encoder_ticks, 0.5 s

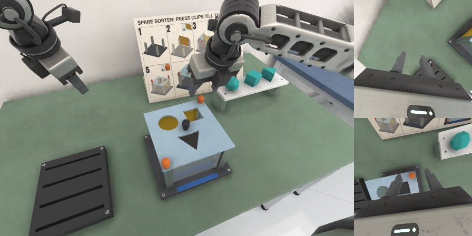R joints 79 50 -72 117 -110 90 58, 458 -180 173, 34 4 -94, 11 -99 0, 60. L joints 105 39 -100 99 -94 75 5, 521 142 206, 34 -6 -94, -79 -55 -25, 38. Torso joints 394. Base. Head -14 48. Camera 116 -19 465, 65 -16 -74, -24 -97 0
2946,2619,1224,3383,801,3078,2704,60,3244,2487,914,3177,979,2904,2104,38,394,0,0,2048,1888,2594

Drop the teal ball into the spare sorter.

2943,2692,1249,3241,854,3035,2464,60,3244,2487,914,3177,979,2903,2103,38,394,0,0,2048,1888,2594
